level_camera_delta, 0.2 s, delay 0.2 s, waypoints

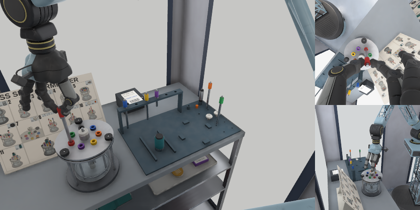R -291 366 508, -5 100 1, -94 -5 35, 11, tips 0 -19 175, 30 95 176, 0 16 178, -30 98 175. Camera 690, -1 58 82, 100 1 0

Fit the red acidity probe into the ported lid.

R500527499500500499489t500513494i500500500m500477490r500500500
